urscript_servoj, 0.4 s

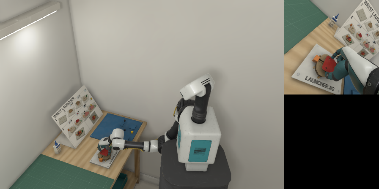R joints 13 3 83 -13 -61 25, 519 -291 44, 0 -1 -100, 92 -38 1, 35, tips 15 13 124, 15 81 126, 6 45 63, -10 42 56, -22 42 51. Torso joints 453. Base. Camera 251 935 1450, 1 -80 -59, -100 -2 1
servoj([0.2267, 0.0489, 1.4410, -0.2275, -1.0683, 0.4411])
rq_move(162)
set_thumb([0.015, 0.013, 0.124])
set_index([0.015, 0.081, 0.126])
set_middle([0.006, 0.045, 0.063])
set_ring([-0.010, 0.042, 0.056])
set_little([-0.022, 0.042, 0.051])
set_torso([0.453])
set_base([0.000, 0.000, 0.0000])

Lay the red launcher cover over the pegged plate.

servoj([0.2263, 0.0490, 1.4323, -0.2289, -1.0595, 0.4434])
rq_move(203)
set_thumb([0.016, 0.026, 0.123])
set_index([0.016, 0.069, 0.125])
set_middle([0.006, 0.044, 0.063])
set_ring([-0.011, 0.042, 0.057])
